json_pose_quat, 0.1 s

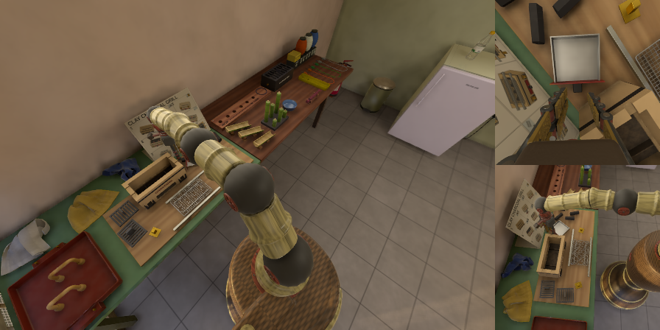R 797 -13 85, -3 -5 -100, -90 44 0, 41. Base. Camera 36 144 939, 43 -38 -82, -66 -76 0
{"arm": {"position": [0.797, -0.013, 0.085], "rotation": [0.025, 0.528, -0.849, 0.016], "gripper": 0.041}, "base": [0.000, 0.000, 0.000]}

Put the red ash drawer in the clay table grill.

{"arm": {"position": [0.796, -0.013, 0.058], "rotation": [0.023, 0.531, -0.847, 0.011]}}
